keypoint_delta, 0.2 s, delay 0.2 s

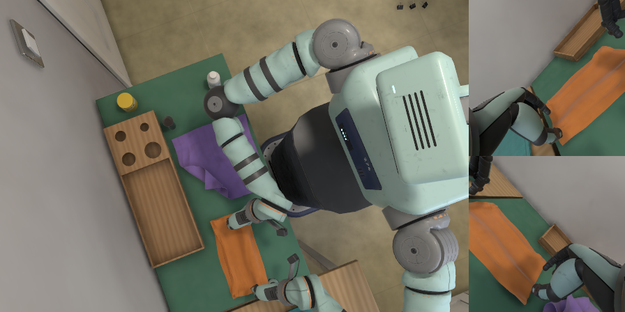R 11 1097 -71, 0 100 -1, -94 0 -35, 18, tips 13 18 104, 13 60 105, 5 37 62. L 82 1098 -256, 0 100 0, 94 0 35, 18, tips 13 -18 105, 13 -61 105, 5 -37 62. Base. Camera 1165, 0 99 11, 100 0 0

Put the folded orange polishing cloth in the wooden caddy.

R540494514506501503497501499t500500500i500500500m500500499 L539494514506499503498500500t500500500i500499500m500500499 B500500500
